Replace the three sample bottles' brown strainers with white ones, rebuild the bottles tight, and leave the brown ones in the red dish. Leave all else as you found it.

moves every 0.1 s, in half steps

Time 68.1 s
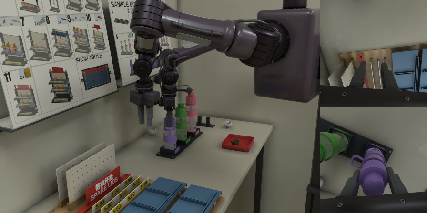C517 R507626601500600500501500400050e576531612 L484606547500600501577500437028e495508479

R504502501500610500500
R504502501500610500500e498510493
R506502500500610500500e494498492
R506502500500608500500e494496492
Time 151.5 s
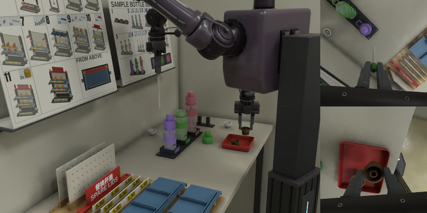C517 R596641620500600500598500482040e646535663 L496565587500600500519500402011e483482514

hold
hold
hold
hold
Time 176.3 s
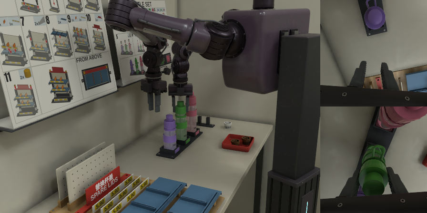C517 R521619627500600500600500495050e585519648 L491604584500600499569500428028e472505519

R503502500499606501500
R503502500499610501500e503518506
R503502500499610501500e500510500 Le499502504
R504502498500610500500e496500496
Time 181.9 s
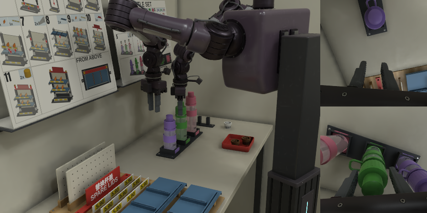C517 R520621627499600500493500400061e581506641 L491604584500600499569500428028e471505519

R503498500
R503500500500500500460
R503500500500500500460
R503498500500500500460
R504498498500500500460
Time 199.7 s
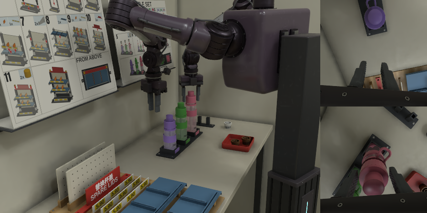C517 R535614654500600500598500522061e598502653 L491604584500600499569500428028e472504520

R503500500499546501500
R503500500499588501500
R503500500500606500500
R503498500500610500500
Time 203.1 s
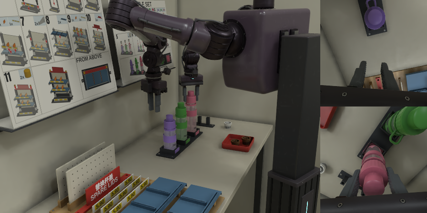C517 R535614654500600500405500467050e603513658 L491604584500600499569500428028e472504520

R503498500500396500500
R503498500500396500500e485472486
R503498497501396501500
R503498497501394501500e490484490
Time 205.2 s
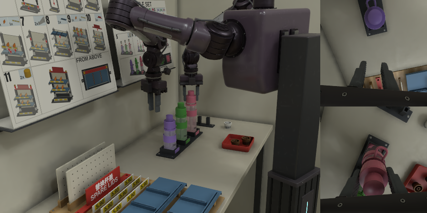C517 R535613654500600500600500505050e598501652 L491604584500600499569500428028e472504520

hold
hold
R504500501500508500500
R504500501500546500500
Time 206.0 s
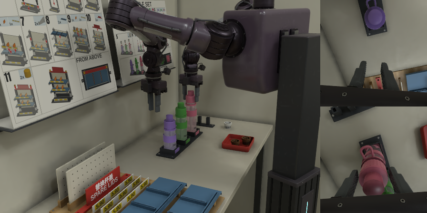C517 R535613654499600500568501427061e601507656 L491604584500600499569500428028e472504520

R504500498500608500500
R501500499499608501500
R501498499499610501500e504524507
R503498500500610500500
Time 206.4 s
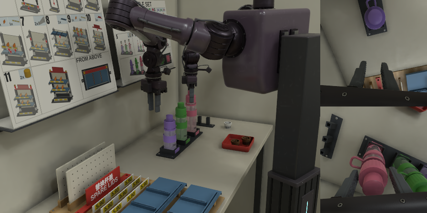C517 R535613654499600500492500400061e603513658 L491604584500600499569500428028e472504520

R503498500500610500500
R504500498500608500500
R504500498499608501500e497510500
R501498499499610501500
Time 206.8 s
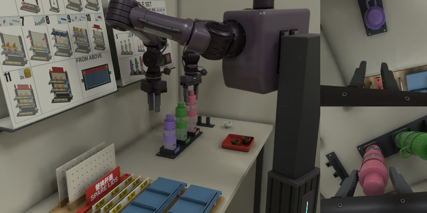C517 R535613654499600500421500439061e605517660 L491604584500600499569500428028e472505519

R503498497500610500500e490498496
R504500498499610499500
R503498500500610500500e494496497
R504500498500610500500
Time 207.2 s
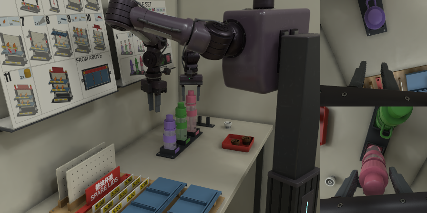C517 R535613654500600501402500518061e604518659 L491604584500600499569500428028e472504520

R501498499499602501500e494498497
R504500498499564501500
hold
R503498500500502500500
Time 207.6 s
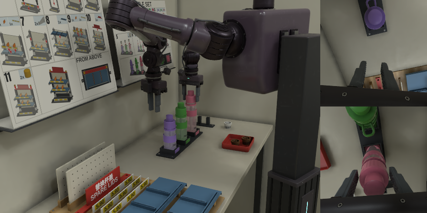C517 R535613654499600500416499554061e605517660 L491604584500600499569500428028e472505519

R501498499
R501498499500500500460
R504498498500500500460
R504498498500500500460
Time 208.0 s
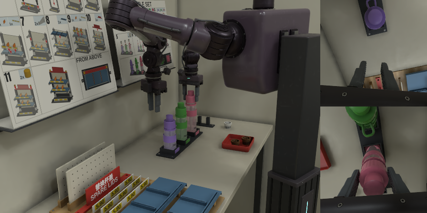C517 R535613654499600500416499554051e604517659 L491604584500600499569500428028e472505519

R503498500500500500460
R501498499500492500490
R501498499500458500490e491486495
R503498500501420501490
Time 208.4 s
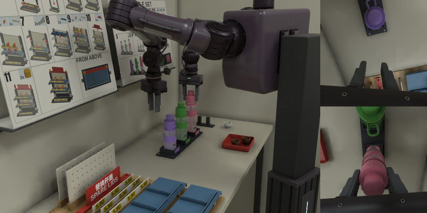C517 R535613654500600500406500534050e604516659 L491604584500600499569500428028e472504519

R504498498501404501500
R503498500501402501500
R503498500500402500500e484474488
R501498499501400501500
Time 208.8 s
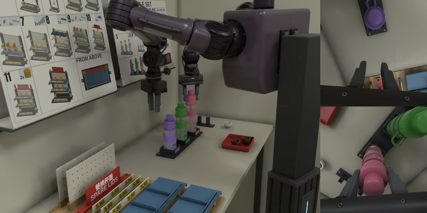C517 R535613654500600500408500461050e602511657 L491604584500600499569500428028e472504520

R501498499501400501500
R501498499501400501500
R501498499501402501500e493490493
R503498500501402501500
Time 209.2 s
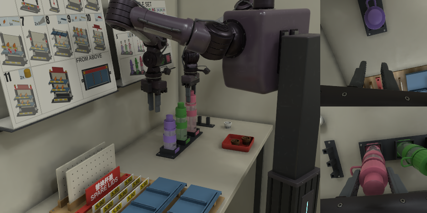C517 R535613654500600500460500408050e600506655 L491604584500600499569500428028e472505520

R503498500501400501500e496500499
R501498499501400501500e499504501
R503500500500402503500e499506501
R503500500500402503500e499506501
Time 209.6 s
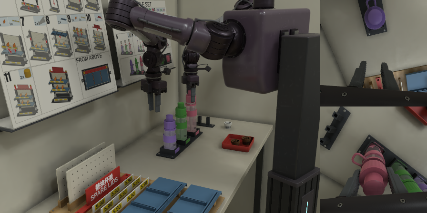C517 R535613654500600500533500406050e600505655 L491604584500600499569500428028e472504520

R501500499501400501500e497504500
R501500499500400500500e499508501
R501500499499402501500
R501500499499400501500
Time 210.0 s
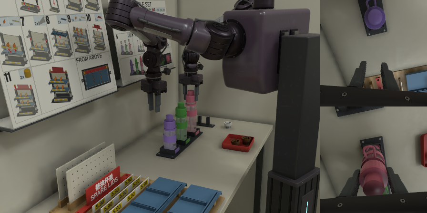C517 R535613654500600500584500446050e600505655 L491604584500600499569500428028e472505520

R501500499501400501500
R503498497501408501500
R503490497500442500500
R503482500
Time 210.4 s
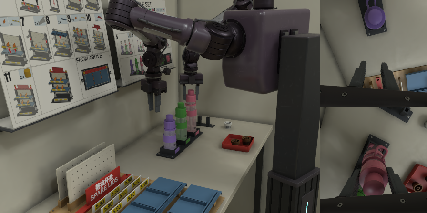C517 R535612654500600500600500507050e599500652 L491604584500600499569500428028e472505520

R504478501
R503478500
R504486498
hold
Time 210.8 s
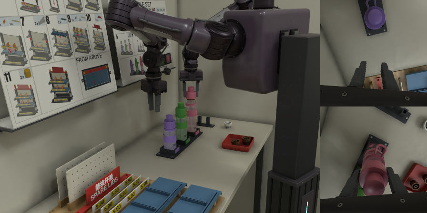C517 R535608654500600500600500506050e600498652 L491604584500600499569500428028e472504519

hold
hold
R503478500 L516494524
R504458498 L533490550
R514450500499504501500 L546488571500500500500
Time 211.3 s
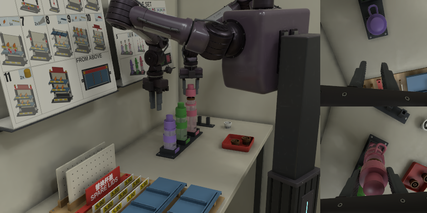C517 R534605654500600501600500506050e601495651 L493604587500600500569500428028e472503526

R527458498499510501500 L553486583
R552486494500520500500 L558486587
R576516489500526500500 L558488587
R586538490500528500500 L559490586e541496591
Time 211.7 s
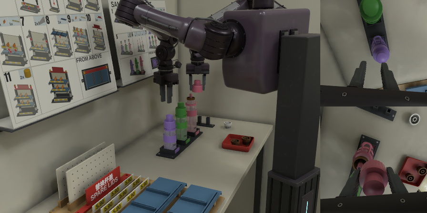C517 R543600653499600500600501495050e611493654 L504601606500600499569500428028e478502546

R587552492500530500500e563548538 L558490587501500499500e546498588
R585560495499530499500e569574543 L558492587e551504583
R579564501499528499500e565570533 L556496586503500500500e556508580
R576568503500528500500e563568524 L558496585503500500500e562510575
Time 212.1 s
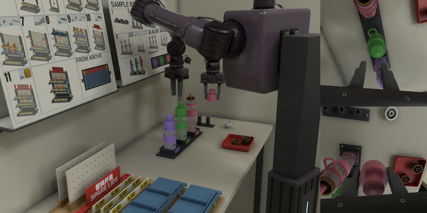C517 R563614652500600499596500471050e627505662 L518600628500600500569500428028e489502565

R575568505500528500500e567572516 L556496583
R576566503500526500500e574578509 L556496583501500499500
R576562503501524499500e571568501 L555496579
R579562503501524499500e573558492 L546496565503500500500
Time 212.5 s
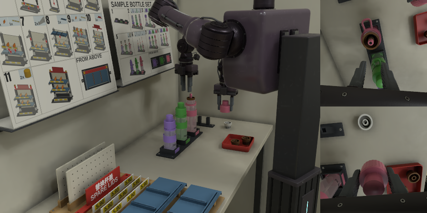C517 R580629654500600500588500452050e643521664 L531599647501600500569499428028e505506580

R578562505501522501500e572550485 L532498547e537512522
R574562504501522501500 L515498522e530510520
R569566502500522500500e550534482 Le517506511
R555566503500518500500e538538483
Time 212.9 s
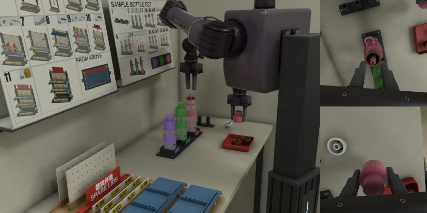C517 R597644655499600500578500438050e658530660 L535599654501600501569500428028e512507584

R537562502500514500500 L497498497501500499500
R518554498
R504544498
R499532499 L500498494
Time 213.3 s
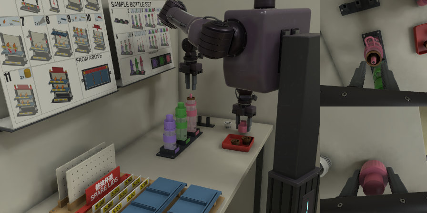C517 R602655656499600500574500433050e658536659 L535599654501600501569500428028e512507584

R500520497 L500498494
R501508496
hold
hold
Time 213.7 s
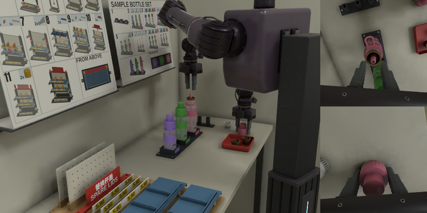C517 R602658656499600500574500433050e657537659 L535599654501600501569500428028e512507584

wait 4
L498498496
hold
hold
hold
R500502497501502501511
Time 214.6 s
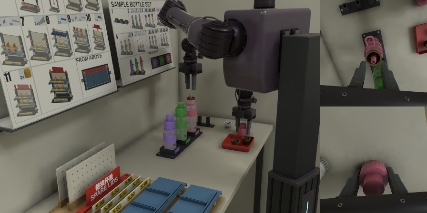C517 R602658656499600500574500433050e657537659 L535599654501600501569500428028e512507584

hold
hold
hold
L500498494
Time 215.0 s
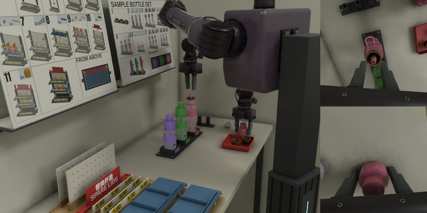C517 R602659656499600500574501432061e657538659 L535599654501600501569500428028e512507584

hold
R501488496 L500512494
R500474497 L498534496
R499454499 L500544497
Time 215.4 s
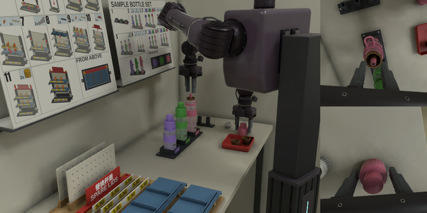C517 R602657656499600500574501432061e659537659 L535602654501600501569500428028e511509585

R500436497 L500540497
R500432497 L498526496
R501440496 L500510494
R501460496
